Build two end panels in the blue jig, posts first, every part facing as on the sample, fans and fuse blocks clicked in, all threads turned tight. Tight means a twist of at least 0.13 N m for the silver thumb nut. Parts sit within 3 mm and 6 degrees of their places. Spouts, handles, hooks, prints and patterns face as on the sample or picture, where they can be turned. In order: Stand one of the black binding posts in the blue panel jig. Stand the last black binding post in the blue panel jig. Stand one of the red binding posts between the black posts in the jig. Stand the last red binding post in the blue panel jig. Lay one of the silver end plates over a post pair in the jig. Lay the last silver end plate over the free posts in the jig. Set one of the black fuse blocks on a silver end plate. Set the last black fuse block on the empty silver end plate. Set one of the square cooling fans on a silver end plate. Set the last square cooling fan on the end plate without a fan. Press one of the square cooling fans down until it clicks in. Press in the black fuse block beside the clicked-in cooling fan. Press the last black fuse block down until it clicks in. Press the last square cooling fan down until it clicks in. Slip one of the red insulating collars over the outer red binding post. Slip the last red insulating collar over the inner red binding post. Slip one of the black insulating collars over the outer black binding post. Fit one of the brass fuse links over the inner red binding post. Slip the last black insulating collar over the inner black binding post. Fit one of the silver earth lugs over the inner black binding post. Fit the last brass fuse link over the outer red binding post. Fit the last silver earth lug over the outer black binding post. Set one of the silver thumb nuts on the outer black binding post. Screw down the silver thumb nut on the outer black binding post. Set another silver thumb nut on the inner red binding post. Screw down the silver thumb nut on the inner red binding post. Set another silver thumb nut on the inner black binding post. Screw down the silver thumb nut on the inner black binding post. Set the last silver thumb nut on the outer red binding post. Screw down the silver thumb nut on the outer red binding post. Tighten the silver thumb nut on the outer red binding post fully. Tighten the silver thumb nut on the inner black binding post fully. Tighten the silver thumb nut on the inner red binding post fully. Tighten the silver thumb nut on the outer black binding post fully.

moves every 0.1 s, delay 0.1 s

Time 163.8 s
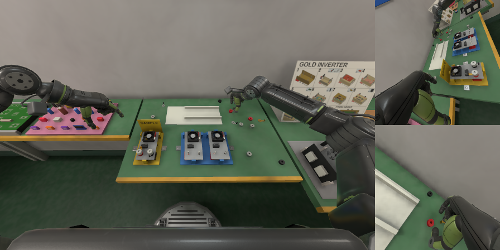C550 R563616382500600500501500600022t516521607i516574608m506544574r490540566l478539560e606564294 L423587331500600500418500443059t515504624i515403625m507456574r490460566l479461559e366551255 E500550

Ri501494499m500500501r500500501
Rt500502500r500500501l500500501
R500500499t500499500
R500507499t500502500i500497499m500500498r500500498l500500499
R500515499t500499500i500499500m500500499r500500499l501500500
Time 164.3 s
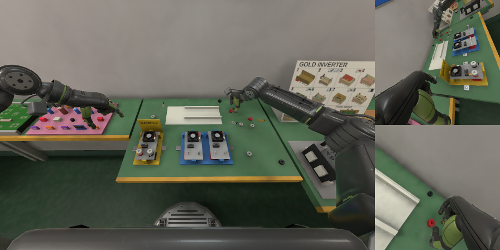C550 R563617382500600501501499600019t516523606i517570607m506544574r490540566l479539560e606565294 L423587331500600500418500443059t515504624i515403625m507456574r490460566l479461559e366551255 E500550

R501516499t500502499i500497499m500500498r500500499l500500499
R501511499t501501500i500501500m500500501r500500501l500500501
R501505499
Ri500502501
hold
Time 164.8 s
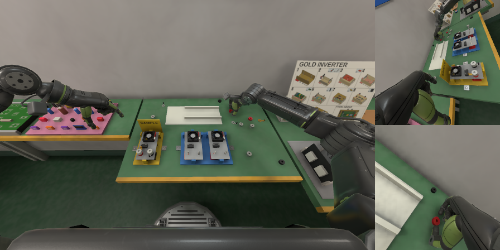C550 R563623382500600501501499600017t517525606i517569607m506544574r490540566l479539560e605567294 L423587331500600500418500443059t515504624i515403625m507456574r490460566l479461559e366551255 E500550

hold
Rt500505500i500495500
hold
Ri500495500
Ri500495500
Rt500501500i500495500
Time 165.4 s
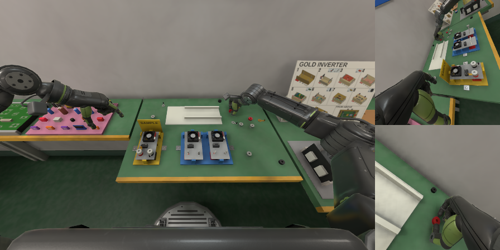C550 R563623382500600501501499600010t517529606i517565608m506544574r490540566l479539560e605568294 L423587331500600500418500443059t515504624i515403625m507456574r490460566l479461559e366551255 E500550

Rt500497500i501495500
Rt500496500i501495500
Ri501495500
Ri500495500
Ri500495500
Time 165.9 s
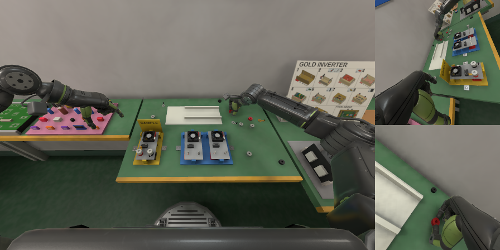C550 R563623382500600501501499600009t517526606i519557608m506544574r490540566l479539560e605568294 L423587331500600500418500443059t515504624i515403625m507456574r490460566l479461559e366551255 E500550

Ri500499499
Rt500503499i500498498m500500499r500500499l500500499
Rt500506498i501496497m500500497r500500497l501500497
Rt500506498i501495497
Rm500500497r500500497l501501497
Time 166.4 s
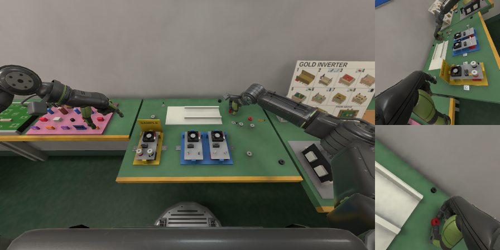C549 R563623382500600501501499600008t517528607i518557608m506544572r490540564l479539558e605568294 L423587331500600500418500443059t515504624i515403625m507456574r490460566l479461559e366551255 E500550

Rm500500497r500500497l501500497
Rm500500497r500500497
Rm500500497r500500497l500500498
hold
R500498499m500500497r500501497l500500498
R500493499
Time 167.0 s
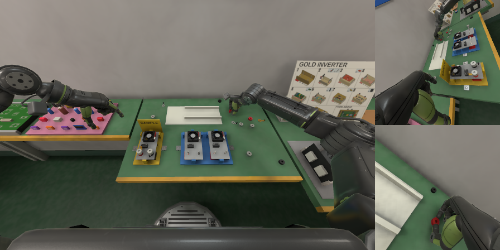C549 R563623382500600501501499600007t517529607i518558609m506544567r490540560l479540554e605567294 L423587331500600500418500443059t515504624i515403625m507456574r490460566l479461559e366551255 E500550

R496488494500498500500m500500497r500501498l500501498
R488484485500494500500
R478484474500490500500m500501498r499501499
R469485464500485500500
R465488458500482500500m500501499r500501499l500501499e510493492
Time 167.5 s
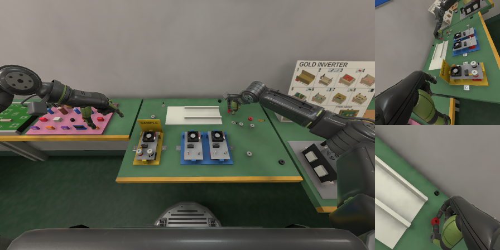C550 R558617376500600501493499600008t517529607i518558609m506544564r490541557l478540552e608566292 L423587331500600500418500443059t515504624i515403625m507456574r490460566l479461559e366551255 E500550

R462490456500481501500
R461490456500481501500
R461490457499481500500r499501499
R462491456499481500500
R462491456499481500500
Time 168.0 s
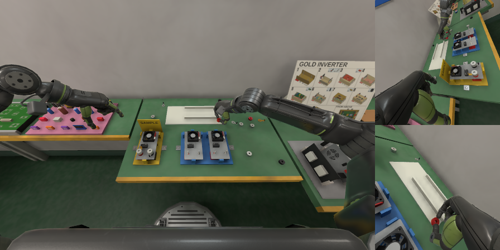C549 R537612354500600501460499591008t517529607i518558609m506545563r490542556l478541551e611563289 L423587331500600500418500443059t515504624i515403625m507456574r490460566l479461559e366551256 E500550

R462491456499482501500
R461490456500482501500e491497510
R462491456500481500500
R462492456499481500500
R464494458499482501500
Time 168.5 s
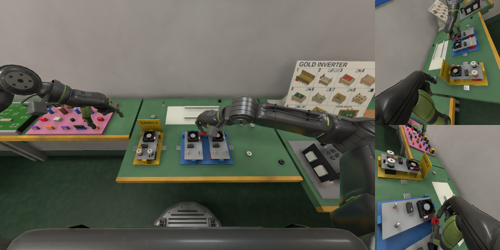C549 R516608331500600501431499572008t517529607i518558609m506545563r489543556l478541551e607563294 L423587331500600500418500443059t515504624i515403625m507456574r490460566l479461559e366551256 E500550

R467496462500484501500
R475501470500488500500
R485505482500492500500
R494506491
R499503497499499501500
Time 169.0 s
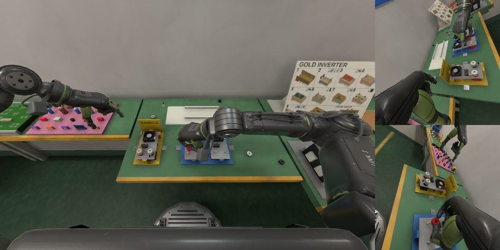C549 R500607314500600501415500552008t517529607i518558609m506545563r489543556l478541551e598565301 L423587331500600500418500443059t515504624i515403625m507456574r490460566l479461559e367551256 E500550

R501500499
hold
hold
R501500499
R502502499
R502503499
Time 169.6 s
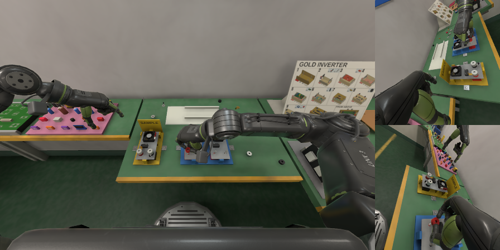C549 R499609314499600500414499551008t517529607i518558609m506545563r489543556l478541551e597566301 L423587331500600500418500443059t515504624i515403625m507456574r490460566l479461559e367551256 E500550

R501505499501500500500
R501508499
R501510499
R501509499
R501507499
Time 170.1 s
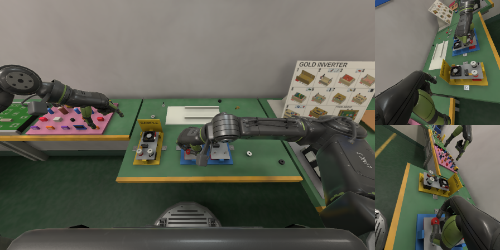C549 R500612314499600500414499551008t517529607i518558609m506545563r489543556l478541551e598568300 L423587331500600500418500443059t515504624i515403625m507456574r490460566l479461559e367551256 E500550

hold
hold
R501499499t498503497
hold
Rt499502498i501494497
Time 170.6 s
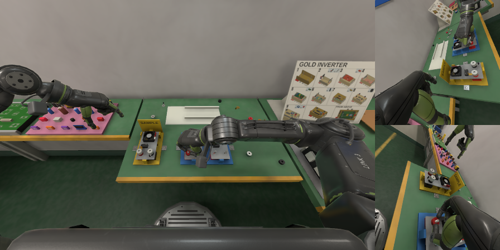C549 R500615314499600500414499551008t517529607i518558609m506545563r489543556l478541551e598570299 L423587331500600500418500443059t515504624i515403625m507456574r490460566l479461559e367551256 E500550

Rt500501499i500498499
Rt501499500i500501500
Rt501496501i500503500
Rt500494501i499505500
Rt500494500i499511499m500499505r500500503l500500503
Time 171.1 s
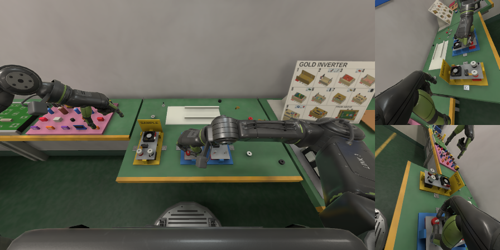C549 R500615314499600500414499551010t517528607i518559609m506545563r489543556l478541551e598570299 L423587331500600500418500443059t515504624i515403625m507456574r490460566l479461559e367551256 E500550

Rt500499499m500500506r500499504l500499503
Rt500501499m500500506r501498507l501498506
Rm500500506r500499504l501499504
Rm500499505r500500504l500500503
R501497500m500499504r500500502l500500502
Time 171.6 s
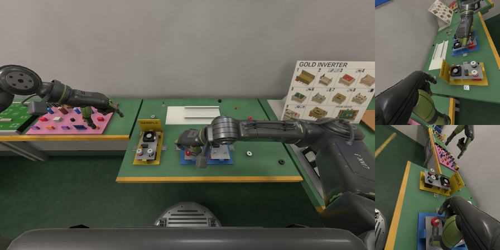C549 R500615314499600500414499551018t517524607i517570608m506545570r490541562l478540556e598570299 L423587331500600500418500443059t515504624i515403625m507456574r490460566l479461559e367551256 E500550

R504490501r500500502
R510483505r500500502
R524483514r500500502l501500501e521481489
R539488524
R548493530r500499501
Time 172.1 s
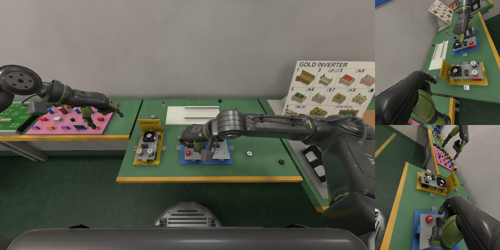C549 R505609317499600500414499551018t517524607i517570608m506544574r490541565l478540559e602565297 L423587331500600500418500443059t515504624i515403625m507456574r490460566l479461559e367551256 E500550

R551496531l500499501
R551498532
R550499532
R550499531
R551499531
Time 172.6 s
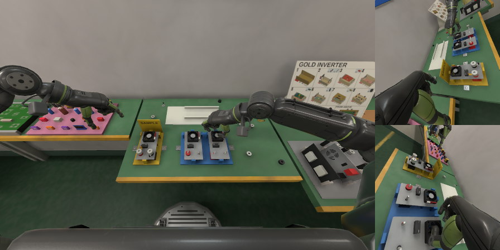C549 R531608333499600500414499551018t517524607i517570608m506544574r490540566l478539560e617560283 L423588331500600500418500443059t515504624i515403625m507456574r490460566l479461559e366551256 E500550

R551500532
R550499532
R550500531
R550500531e499499502
R550502531e496499507
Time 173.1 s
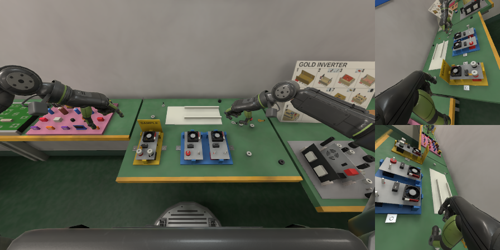C549 R558607350499600500414499551018t517524607i517570608m506544574r490540566l478539560e621560277 L423588331500600500418500443059t515504624i515403625m507456574r490460566l479461559e366551256 E500550

R549504531501500499500e493501511
R544511527
R537516523
R523518514
R510515506
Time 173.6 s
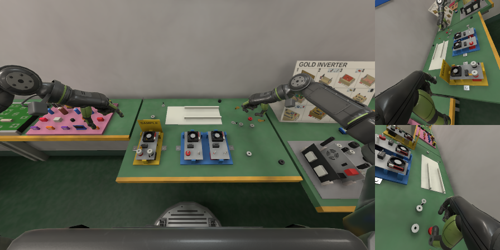C549 R583612365499600500414499551018t517524607i517570608m506544574r490540566l478539560e617562282 L423587331500600500418500443059t515504624i515403625m507456574r490460566l479461559e366551255 E500550

R503508500
R501502499
R500499499
hold
hold
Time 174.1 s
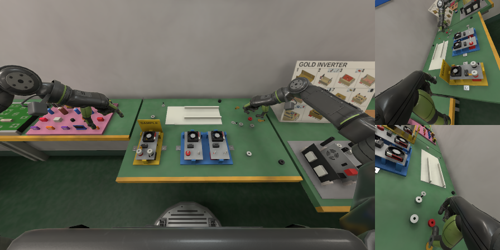C549 R586617367500600501414499551018t517524607i517570608m506544574r490540566l478539560e616564283 L423587331500600500418500443059t515504624i515403625m507456574r490460566l479461559e366551255 E500550

hold
hold
R499498500
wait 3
R501508499
R502516499
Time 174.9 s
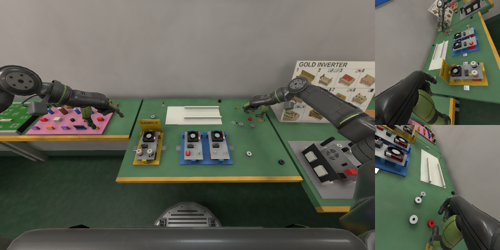C549 R585617367500600501414499551018t517524607i517570608m506544574r490540566l478539560e615564284 L423587331500600500418500443059t515504624i515403625m507456574r490460566l479461559e366551255 E500550

R501517499
R500511500
R500506499
R500501499
hold
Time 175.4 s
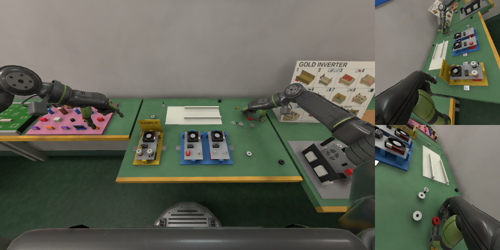C550 R586624367500600501414499551018t517524607i517570608m506544574r490540566l478539560e614567284 L423587331500600500418500443059t515504624i515403625m507456574r490460566l479461559e366551255 E500550

hold
Rt500505500i500495500
hold
Ri500495500
Ri500495500
Rt500501500i500495500
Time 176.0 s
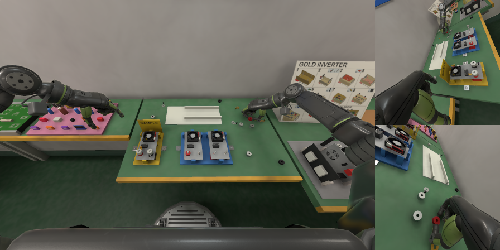C549 R586623367500600501414499551011t517528607i517565608m506544574r490540566l478539560e614567284 L423587331500600500418500443059t515504624i515403625m507456574r490460566l479461559e366551255 E500550

Rt500501500i500495500
Rt501503500i501495500
Rt501504500i501495500
Rt500500499i500499499
Rt500503498i500497498m500500499r500500498l501501498
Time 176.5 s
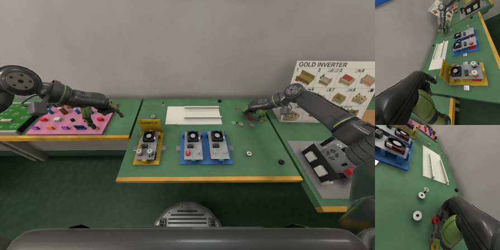C549 R586623368500600501414499551007t518530607i518560609m506544574r490540566l478539560e614567284 L423587331500600500418500443059t515504624i515403625m507456574r490460566l479461559e366551255 E500550

Ri500496497m500500497r500500497
Rt500505498i501495498l501500497
Ri501494497m500500497r500500497l500500497
Rt500505497i501493497m500500497r500500497
Rm500500497r500500497l501500498
